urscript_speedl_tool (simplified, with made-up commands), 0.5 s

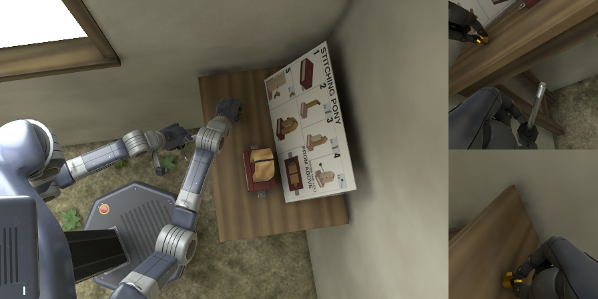R 36 1328 352, 50 86 5, -11 0 99, 0, tips 15 39 124, 21 51 126, 6 44 71, -10 40 63, -21 39 56. L -160 1427 271, 0 100 1, -90 0 -43, 17, tips 15 -24 124, 15 -68 125, 6 -45 63, -10 -43 56, -22 -42 51. Base. Camera 2169, 0 98 18, 100 0 0

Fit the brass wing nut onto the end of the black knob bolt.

right: speedl(in_tool([-0.023, -0.036, -0.059, -0.11, 0.07, 0.12]), a=5)
right: rq_move(255)
right: set_thumb([0.003, 0.001, -0.001])
right: set_index([0.000, -0.002, -0.003])
right: set_middle([0.000, 0.000, -0.008])
right: set_ring([0.000, 0.001, -0.008])
right: set_little([0.000, 0.002, -0.008])
left: speedl(in_tool([0.000, 0.000, 0.000, 0.00, 0.00, 0.00]), a=5)
left: rq_move(250)
left: set_thumb([-0.002, 0.000, 0.000])
left: set_index([0.002, 0.001, 0.000])
left: set_middle([0.000, 0.000, 0.000])
left: set_ring([0.000, 0.000, 0.000])
left: set_little([0.000, 0.000, 0.000])
set_base([0.000, 0.000, 0.000])
